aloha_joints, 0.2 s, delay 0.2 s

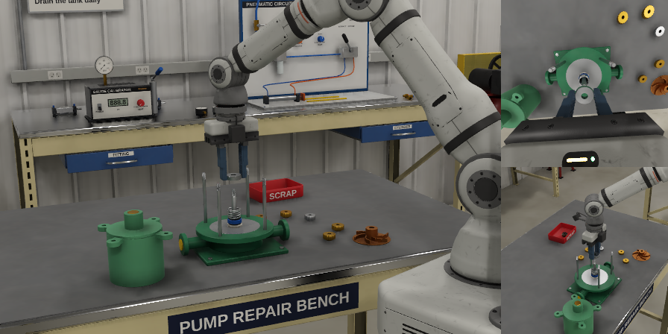R joints -12 32 88 -1 60 31, 630 121 174, -1 -1 -100, -32 -95 1, 35. Torso joints 569. Camera -557 1069 544, 74 -63 -23, -65 -76 -2
[-0.212, 0.566, 1.539, -0.010, 1.045, 0.547, 0.32, 0.569]

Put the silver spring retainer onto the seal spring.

[-0.211, 0.608, 1.580, -0.004, 0.954, 0.544, 0.22, 0.569]
